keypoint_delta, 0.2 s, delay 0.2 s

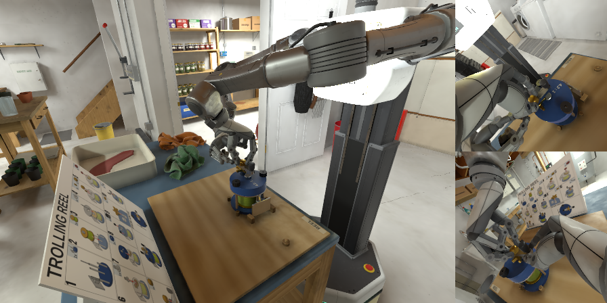R 5 351 671, 59 34 -73, -78 0 -63, 4, tips 16 35 134, 17 62 135, 7 48 67, -11 46 60. L 33 332 627, 1 100 0, -97 1 -23, 14, tips 16 -36 134, 27 -65 135, 5 -67 135, -11 -46 60. Base. Camera 498, -2 43 90, 100 4 0

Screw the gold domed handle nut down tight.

R500500500496499498503499503t501531487i506471485m500500500r500499500 L501500501513499505487499495t502470487i496514495m501515493r500501501 B500500500
